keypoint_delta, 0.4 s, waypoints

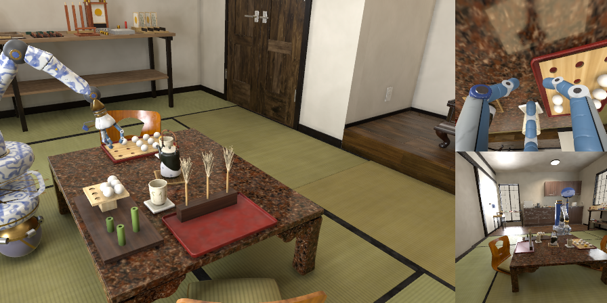R -537 664 1579, 26 96 7, 19 -13 97, 46, tips 0 -31 147, 27 15 147, -27 15 147. Base. Camera 1099, 1 40 91, 100 -2 0

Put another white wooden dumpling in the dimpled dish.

R483520637505501508477500519t500500500i499500500m501499500 B500500500
